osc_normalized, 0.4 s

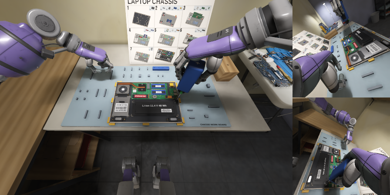R 382 -130 195, 0 0 -100, 43 90 0, 36, tips 15 20 124, 21 71 125, 4 71 125, -13 70 122. L 518 200 79, 0 0 -100, -17 99 0, 4, tips 17 -33 107, 18 -61 108, 7 -43 74, -10 -40 66. Base. Head 0 60. Camera 182 0 422, 50 0 -87, 0 -100 0

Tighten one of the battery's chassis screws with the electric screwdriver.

[0.000, -0.001, -0.013, 0.000, 0.000, 0.000, 0.57, 0.000, 0.000, 0.000, 0.000, 0.000, 0.000, 0.000, 0.000, 0.000, 0.000, 0.000, 0.000, 0.000, 0.000, 0.000, 0.000, 0.000, 0.000, 0.92, 0.000, 0.000, 0.000, 0.000, 0.000, 0.000, 0.000, 0.000, 0.000, 0.000, 0.000, 0.000, 0.000, 0.000, 0.000, 0.000, 0.000]
